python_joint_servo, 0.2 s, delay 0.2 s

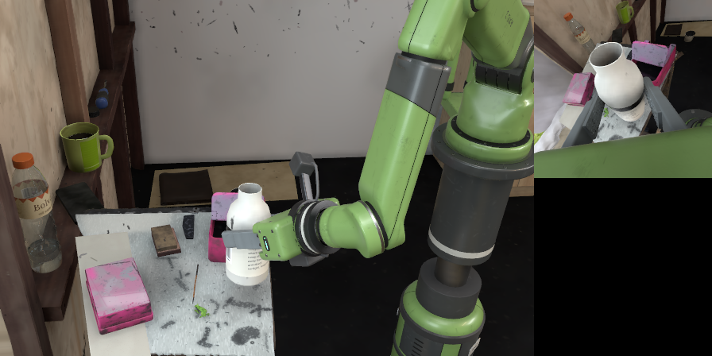R joints -50 54 109 129 -74 6, 384 149 110, 56 -64 -52, -78 -62 -8, 60. Camera 399 790 608, -5 -84 -54, -100 4 3
arm.servo_j([-0.873, 0.939, 1.894, 2.248, -1.285, 0.106])
arm.gripper.move(0.060)

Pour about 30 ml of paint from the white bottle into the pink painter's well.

arm.servo_j([-0.792, 0.804, 2.117, 1.812, -1.005, 0.388])
arm.gripper.move(0.057)
